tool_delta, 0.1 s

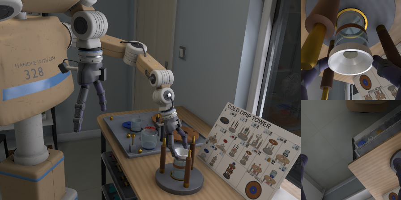R -144 290 692, 0 100 0, 28 0 96, 126, tips 0 -74 146, 0 74 147. L 150 554 988, 35 91 -23, 55 0 84, 58, tips 0 37 146, 0 -37 146. Base. Camera 687, 2 33 95, 100 -5 0

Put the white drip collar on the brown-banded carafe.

R500500500i500500500 L502501500500500500485t500469491i500542485 B500500500
